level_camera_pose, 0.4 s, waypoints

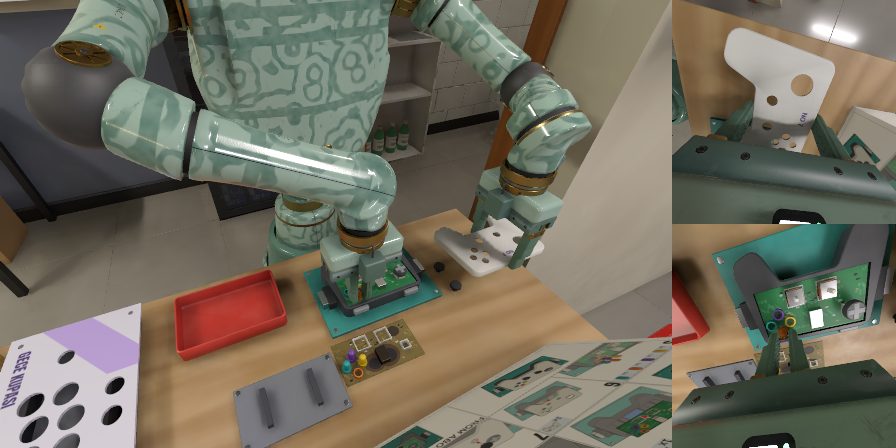R 32 428 332, 1 100 0, 93 -1 37, 14. L 267 387 398, 0 100 0, 39 0 -92, 79. Base. Camera 1302, -1 65 76, 100 2 0
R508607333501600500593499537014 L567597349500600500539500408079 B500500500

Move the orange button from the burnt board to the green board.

R508605333501600501593499537023 L567597349500600500539500408069
